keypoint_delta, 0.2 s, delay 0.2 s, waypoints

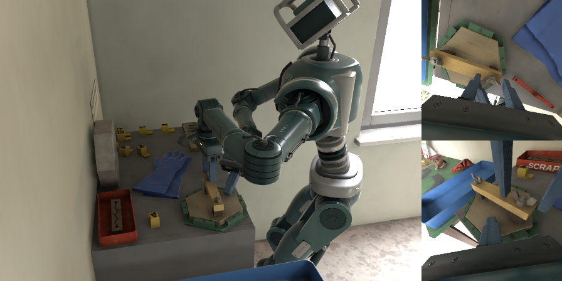R 44 677 1039, -38 54 -75, -89 -1 45, 0. L -12 624 1056, 0 100 0, -32 0 95, 48. Base. Camera 716, -1 44 90, 100 1 0

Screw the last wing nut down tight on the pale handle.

R498483499502505503502506503 L499477500500501500501501500 B500500500
